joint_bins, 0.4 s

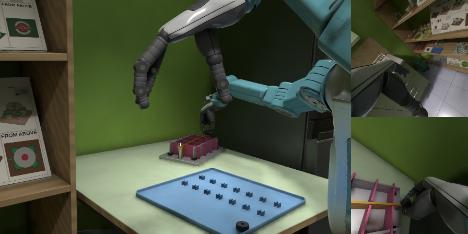R joints -41 61 80 53 53 -61 18, 123 -884 75, 0 0 -100, 13 -99 0, 10, tips 10 31 124, 20 66 126, 6 45 70. L joints 110 6 -57 90 57 -116 67, 542 5 337, -1 0 -100, -100 0 1, 96, tips 15 12 123, 21 -106 124, 4 -106 125. Torso joints 190. Base. Camera 708 470 400, -31 -93 -18, -95 31 3

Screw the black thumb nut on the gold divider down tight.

128 128 128 128 128 128 128 28 128 118 130 125 137 130 128 128 128 128 128 128 128 128 128 128 255 128 128 128 128 128 128 128 128 128 128 128 128 128
